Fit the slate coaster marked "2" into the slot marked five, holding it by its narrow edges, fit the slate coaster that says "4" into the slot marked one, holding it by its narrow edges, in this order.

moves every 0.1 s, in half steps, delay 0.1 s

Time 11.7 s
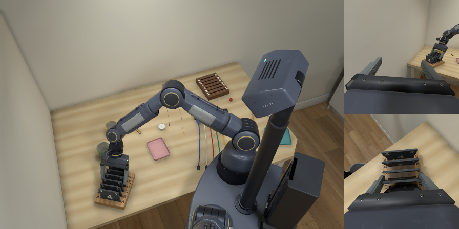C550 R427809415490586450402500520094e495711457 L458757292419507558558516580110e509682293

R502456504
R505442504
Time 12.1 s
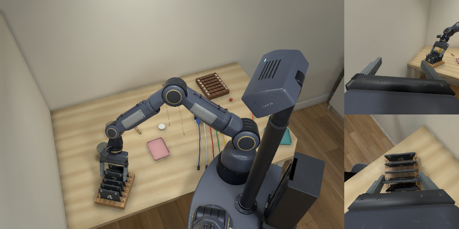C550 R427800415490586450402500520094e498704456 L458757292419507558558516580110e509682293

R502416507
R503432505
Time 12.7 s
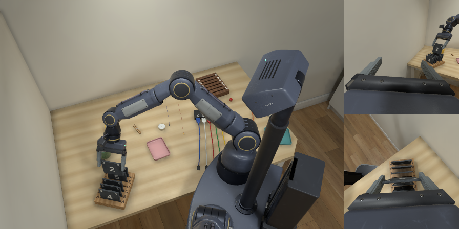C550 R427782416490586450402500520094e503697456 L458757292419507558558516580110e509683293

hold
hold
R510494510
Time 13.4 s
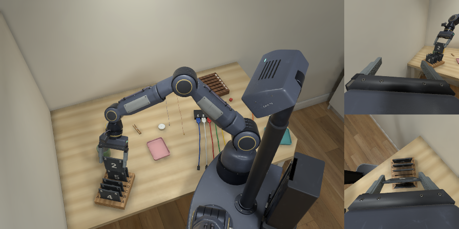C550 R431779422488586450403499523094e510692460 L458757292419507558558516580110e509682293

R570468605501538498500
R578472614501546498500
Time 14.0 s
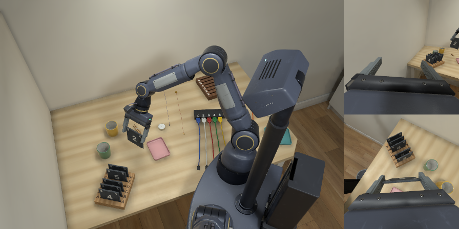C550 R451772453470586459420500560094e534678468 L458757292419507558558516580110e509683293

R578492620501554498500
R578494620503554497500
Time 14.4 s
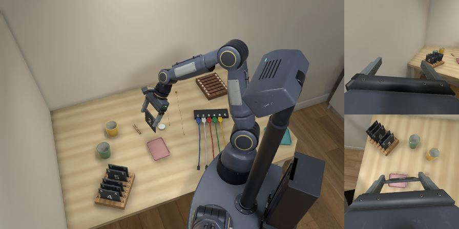C550 R467770477458587474448500585094e550673470 L458757292419507558558516580110e509683293

R577500615501556498500
R578502617500556497500
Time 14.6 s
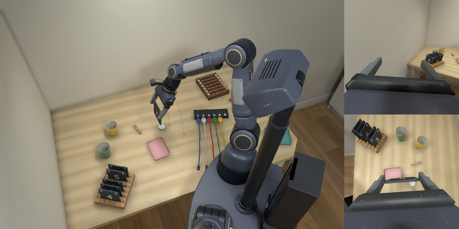C550 R474770489454587483466500594094e556672469 L458757292419507558558516580110e509683293

R580504618501556496500
R580506618501556498500
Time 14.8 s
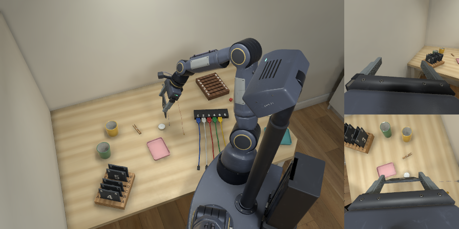C550 R482770501453588492485500599094e560671469 L458757292419507558558516580110e509683293

R579508615501554498500
R581510616500556497500
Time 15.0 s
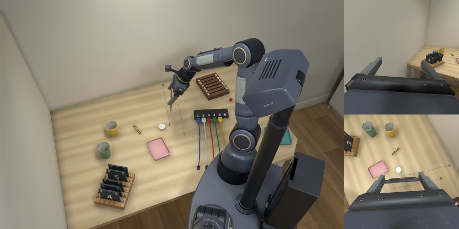C550 R490771513453588502505500600094e562671469 L458757292419507558558516580110e509683293

R581512616500556497500
R584514619500556497500e490512525
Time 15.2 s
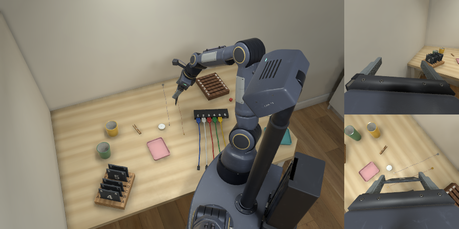C550 R498772525455588511524500597094e562671470 L458757292419507558558516580110e509683293

R585516617500554497500
R585520617500554497500
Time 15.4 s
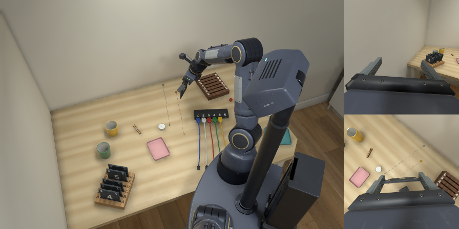C550 R507774537459589519543500590094e561673473 L458757292419507558558516580110e509683293

R585524617501552498500
R583526613501550498500
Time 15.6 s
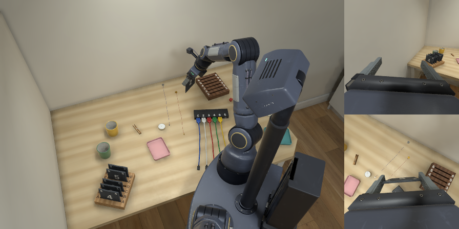C550 R516776550464589526560500580094e558675477 L458757292419507558558516580110e509683293

R585530615498550499500
R582538612498546499500
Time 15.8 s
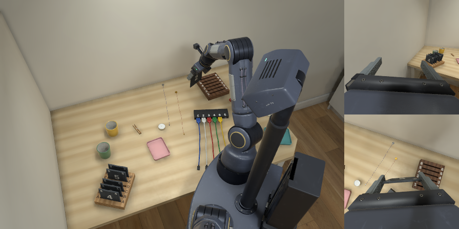C550 R524779561470590533573500568094e555679482 L458757292419507558558516580110e509683293

R582546609501542498500
R572552596501530498500
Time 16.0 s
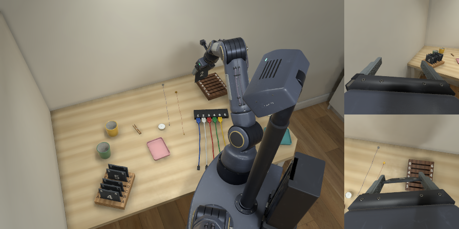C550 R535784576477590537586500552094e550688492 L458757292419507558558516580110e509683293

R560556582500520500500
R540558555
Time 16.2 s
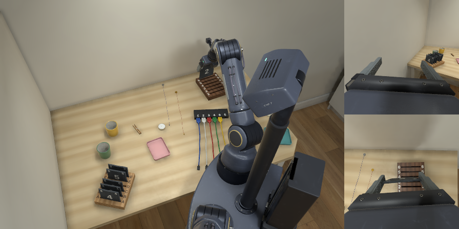C550 R541788584481590539590500544094e549692496 L458757292419507558558516580110e509683293

R526556534
R512544514
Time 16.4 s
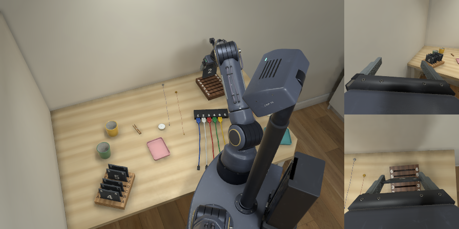C550 R545794590483590539591500540094e550699502 L458757292419507558558516580110e509683293

R503526503
R498512499
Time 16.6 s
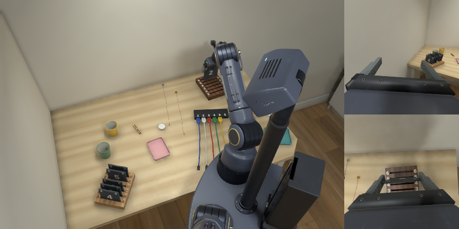C550 R547799592483590539591500541094e550703504 L458757292419507558558516580110e509683293

R500502497
hold
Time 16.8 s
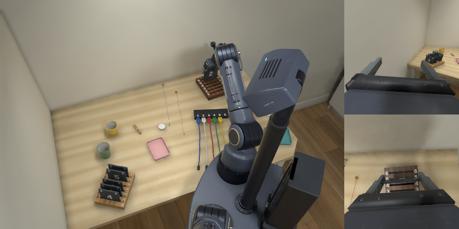C550 R547801592482590539591500541094e550704505 L458757292419507558558516580110e509683293

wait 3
R500498497
R498498496
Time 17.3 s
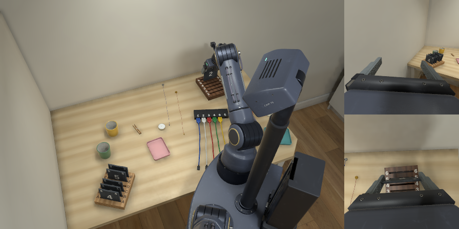C550 R547801592482590539591500541094e550704505 L458757292419507558558516580110e509682293

hold
hold
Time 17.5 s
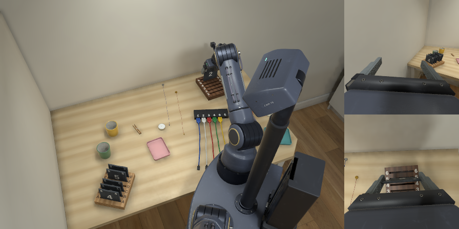C550 R546801592482590539591500541094e550704505 L458757292419507558558516580110e509682293

hold
R500500500
R500502500502502501500
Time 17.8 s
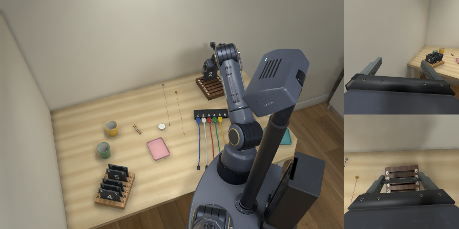C550 R546801592482590539591500541094e550704505 L458757292419507558558516580110e509682293

R500506497
R501508498
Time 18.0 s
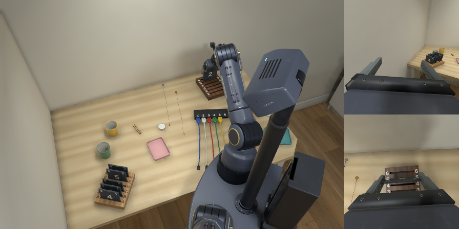C550 R546802592482590540592500540094e550704505 L458757292419507558558516580110e509682293

R501510498
R501510498
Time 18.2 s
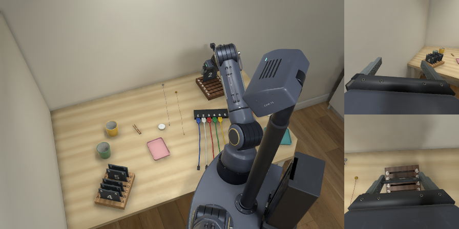C550 R546803592482590540592500540094e550705505 L458757292419507558558516580110e509683293

R501510498
R501510498
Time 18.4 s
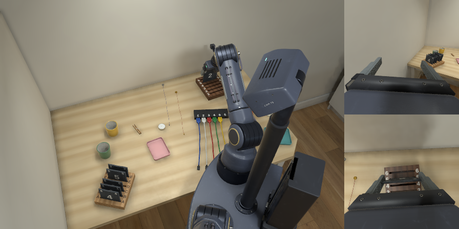C550 R546804592482590540592500540094e550705506 L458757292419507558558516580110e509683293

R500510500
R500510500
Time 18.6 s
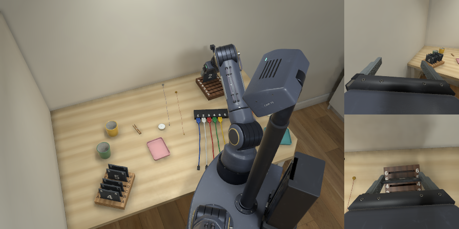C550 R546806592482590540592500540094e550706506 L458757292419507558558516580110e509682293

R501508498
R501508498
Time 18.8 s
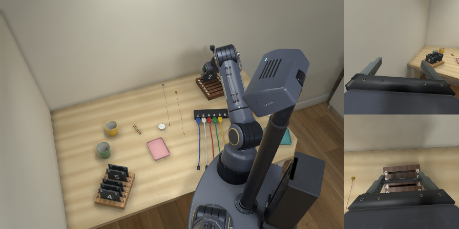C550 R546807592482590540592500540094e550707507 L458757292419507558558516580110e509683293

R501508498
R501508498
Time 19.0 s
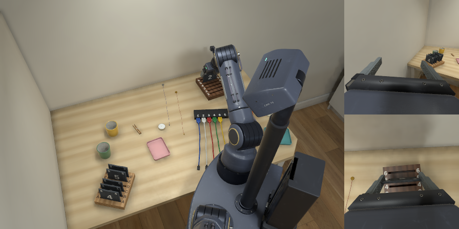C550 R546808592482590540592500540094e550707507 L458757292419507558558516580110e509682293

hold
hold
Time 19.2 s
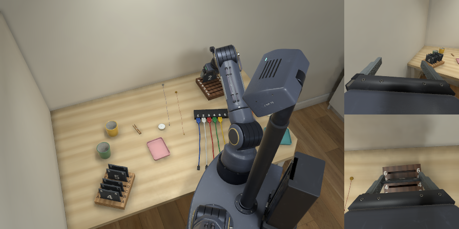C550 R546809592482590540592500540094e550707507 L458757292419507558558516580110e509683293

hold
R501498498500500500516
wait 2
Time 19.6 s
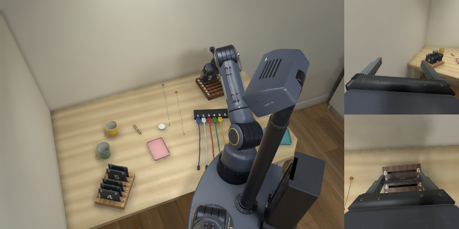C550 R546809592482590540592500540094e550708507 L458757292419507558558516580110e509683293

hold
hold
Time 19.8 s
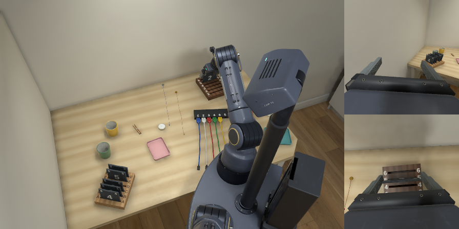C550 R546809592482590540592500540110e550707507 L458757292419507558558516580110e509682293

hold
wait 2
R500488500
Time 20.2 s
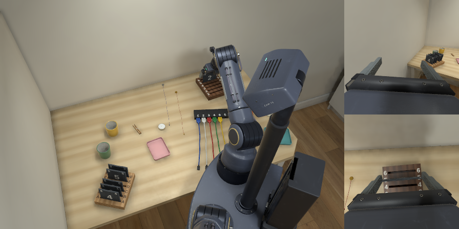C550 R546809592482590540592500540110e550707507 L458757292419507558558516580110e509683293

R501472498
R498446496501496498500
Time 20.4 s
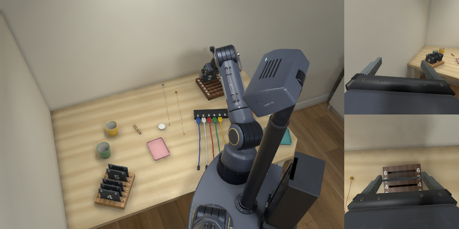C550 R546806592482590540592500540110e550706506 L458757292419507558558516580110e509683293

R493426487500490500500
R473416460502480501500
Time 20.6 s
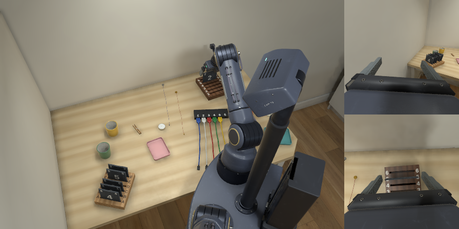C550 R545801591482590540591500542110e550704505 L458757292419507558558516580110e509683293

R454420430502470501500
R436434405502462501500
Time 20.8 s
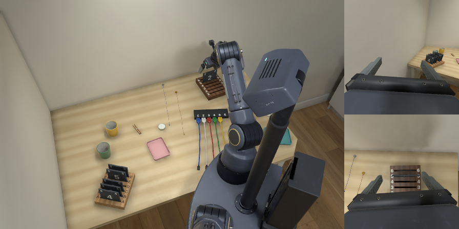C550 R542793587478590539587500549110e551698501 L458757292419507558558516580110e509682293

R429450394502458501500
R423462385502456501500
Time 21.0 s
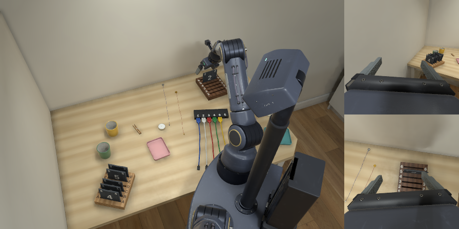C550 R536787577473589536580499561110e553690494 L458757292419507558558516580110e509682293

R422472383502456501500
R419478378500454503500
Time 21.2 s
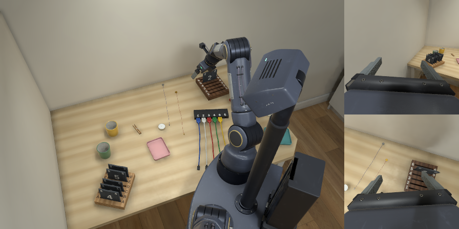C550 R526782562466589532566499575110e557680484 L458757292419507558558516580110e509682293

R422482380499452502500
R423486379499450502500
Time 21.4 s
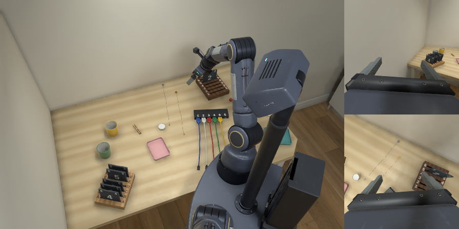C550 R519781553462588527557499582110e558678482 L458757292419507558558516580110e509682293

R421488378500450503500
R421492378500450503500
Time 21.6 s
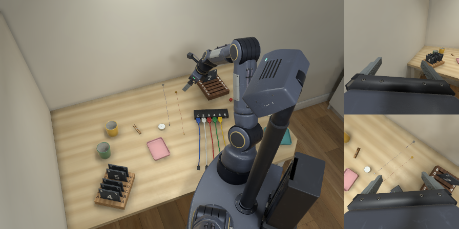C550 R511780540457588520541499591110e561675478 L458757292419507558558516580110e509682293

R424494380500450503500
R424496380499448504500
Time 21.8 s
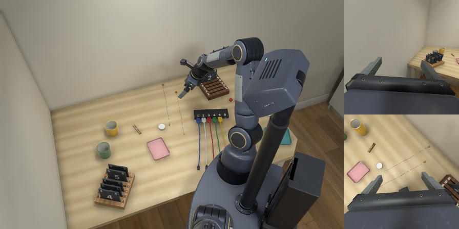C550 R501779525453588511520499598110e563673474 L458757292419507558558516580110e509682293

R423496379499448504500
R424498380497448503500
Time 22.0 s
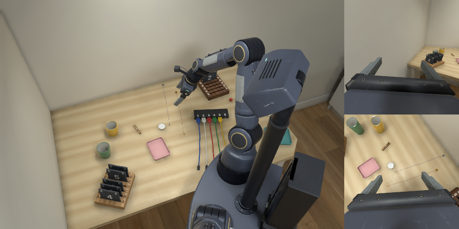C550 R493778512450587502501499600110e562672472 L458757292419507558558516580110e509682293

R426500379497448503500e482504503
R426500379497448503500e474508507
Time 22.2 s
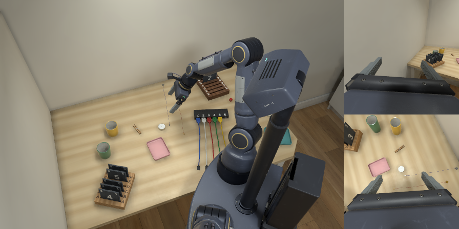C550 R486778500450586492483500599110e560673473 L458757292419507558558516580110e509683293

R427502377499448504500e462510508
R429504381499450504500e453510508
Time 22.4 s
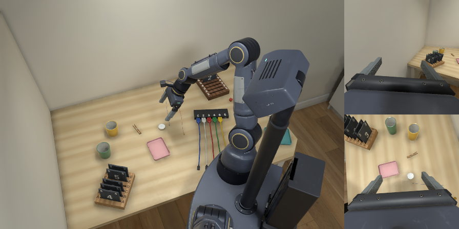C550 R478779487452586483465499594110e557674473 L458757292419507558558516580110e509683293

R428506378497450503500
R430506380497450503500
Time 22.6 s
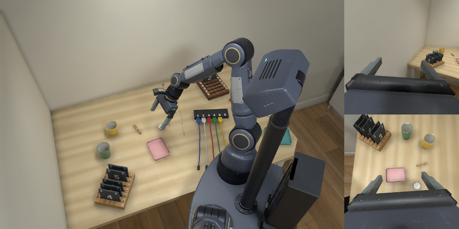C550 R470779475455585474449499586110e551675474 L458757292419507558558516580110e509683293

R432506381497450503500
R430508380497450503500
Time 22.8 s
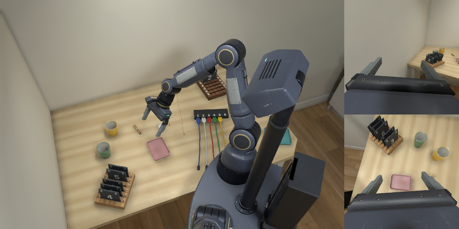C550 R465780465458585467438499578110e547676474 L458757292419507558558516580110e509683293

R432510384499454502500
R432512381497454503500
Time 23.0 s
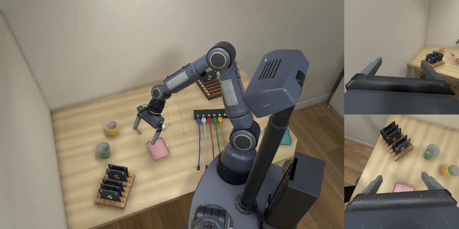C550 R458781453464585460425500566110e539678474 L458757292419507558558516580110e509683293

R432512381497456503500
R433514385496458502500
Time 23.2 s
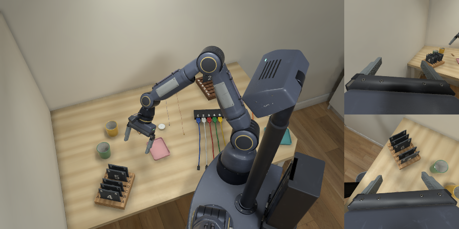C550 R450783441471584454415500553110e530682472 L458757292419507558558516580110e509683293

R432516384497460500500
R435520386499462502500
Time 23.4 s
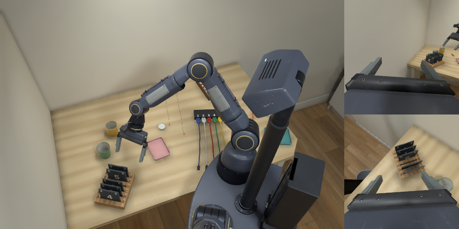C550 R443784428478583449408500540110e520686468 L458757292419507558558516580110e509682293

R435522389497466503500
R439526397497476503500
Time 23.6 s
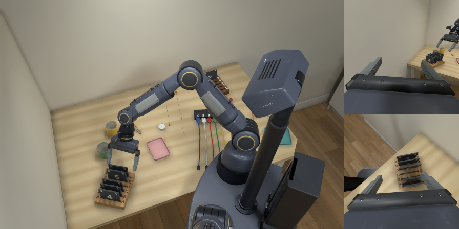C550 R435787414487583446403500524110e506695460 L458757292419507558558516580110e509682293

R443526411499490502500e440556450
R456526431
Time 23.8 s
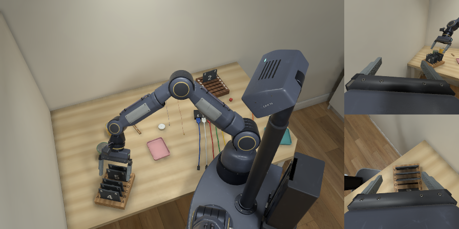C550 R430789406489583445402500519110e503698457 L458757292419507558558516580110e509682293

R466528447
R481524469
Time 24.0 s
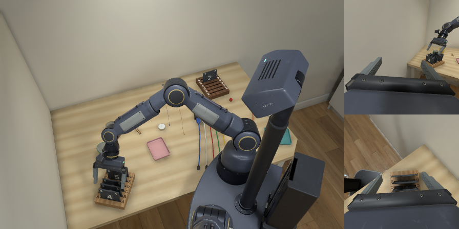C550 R425792399489583445402500519110e498704452 L458757292419507558558516580110e509682293

R491518485
hold
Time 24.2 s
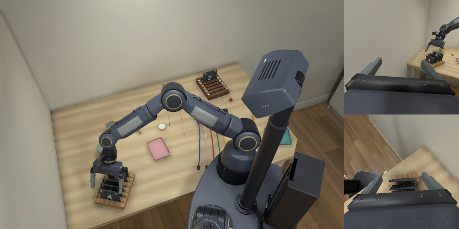C550 R423795396489583445402500519110e495707449 L458757292419507558558516580110e509682293

hold
hold
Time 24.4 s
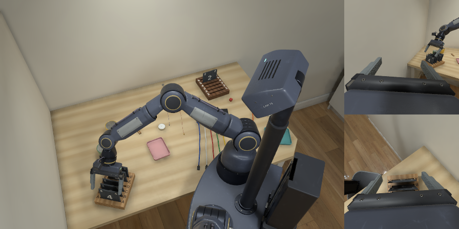C550 R423796396489583445402499520110e495708449 L458757292419507558558516580110e509682293

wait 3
R503500503
R505500504
hold
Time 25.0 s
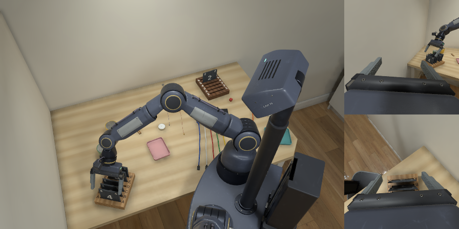C550 R423796396488583445402499520110e495708449 L458757292419507558558516580110e509682293

hold
hold
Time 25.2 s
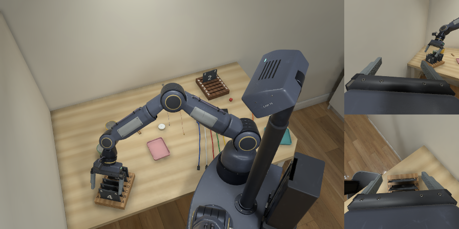C550 R423796396488583445402499520110e495707449 L458757292419507558558516580110e509682293

R503506500
R503516497501500498500
R503532497
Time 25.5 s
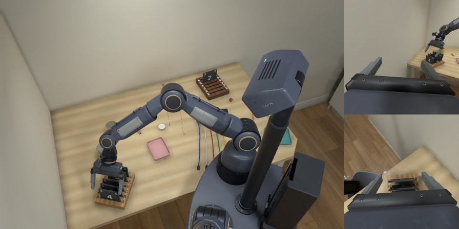C550 R423796396488583445402499520110e495708449 L458757292419507558558516580110e509682293

R501542496501498498500
R501548498
